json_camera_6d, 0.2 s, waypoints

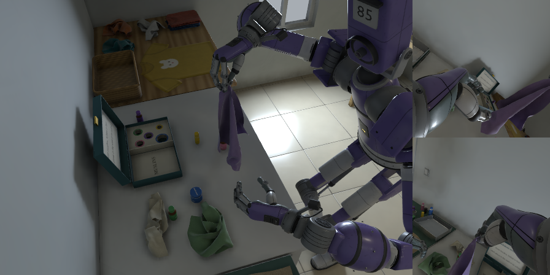R 52 -140 864, -16 91 38, -84 7 -53, 0, tips 12 45 124, 22 49 125, 2 49 125, -12 47 122. L 127 134 895, -25 -63 73, 96 -23 13, 47, tips 15 -16 125, 21 -78 125, 4 -78 125, -12 -78 122. Base. Camera 971, -5 -69 -72
{"right": {"position": [0.052, -0.140, 0.864], "rotation": [0.515, 0.402, -0.757, -0.842, 0.072, -0.534], "gripper": 0.000, "thumb": [0.012, 0.045, 0.124], "index": [0.022, 0.049, 0.125], "middle": [0.002, 0.049, 0.125], "ring": [-0.012, 0.047, 0.122]}, "left": {"position": [0.127, 0.134, 0.895], "rotation": [-0.084, -0.741, -0.666, 0.964, -0.231, 0.134], "gripper": 0.047, "thumb": [0.015, -0.016, 0.125], "index": [0.021, -0.078, 0.125], "middle": [0.004, -0.078, 0.125], "ring": [-0.012, -0.078, 0.122]}, "base": [0.000, 0.000, 0.000]}

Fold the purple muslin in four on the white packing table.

{"right": {"position": [0.045, -0.138, 0.863], "rotation": [0.480, 0.426, -0.767, -0.858, 0.047, -0.511], "gripper": 0.000, "thumb": [0.020, 0.080, 0.105], "index": [0.018, 0.026, 0.113], "middle": [0.005, 0.039, 0.119], "ring": [-0.012, 0.047, 0.122]}, "left": {"position": [0.121, 0.120, 0.898], "rotation": [-0.113, -0.767, -0.631, 0.960, -0.248, 0.130], "gripper": 0.047, "thumb": [0.015, -0.016, 0.125], "index": [0.021, -0.079, 0.125], "middle": [0.004, -0.078, 0.125], "ring": [-0.012, -0.077, 0.122]}, "base": [0.000, 0.000, 0.000]}
